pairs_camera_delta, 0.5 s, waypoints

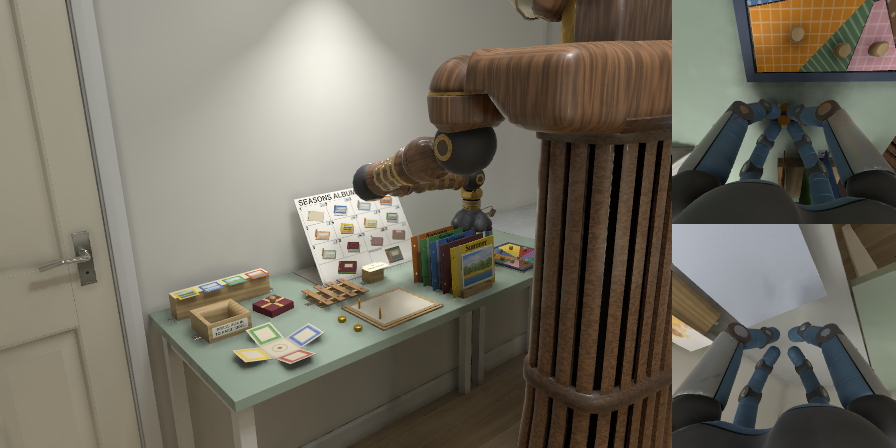R 988 -53 1875, 26 76 59, -77 -21 61, 24, tips 0 -22 179, 22 0 179, 0 22 179, -22 0 179. L 459 120 1826, 5 96 26, 99 -1 -17, 19, tips 0 19 179, 20 0 179, 0 -20 179, -20 0 179. Camera 646, -5 -96 -27

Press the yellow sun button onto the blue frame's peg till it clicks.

R: position x=+0 y=+0 z=+0 grip=+1 index index_x=+0 index_y=+0 index_z=+0 middle middle_x=+0 middle_y=+0 middle_z=+0 ring ring_x=+0 ring_y=+0 ring_z=+0 | L: position x=+0 y=+1 z=+0 grip=-19 thumb thumb_x=+0 thumb_y=-19 thumb_z=-10 index index_x=-26 index_y=+0 index_z=-16 middle middle_x=+0 middle_y=+28 middle_z=-16 ring ring_x=+27 ring_y=+0 ring_z=-16
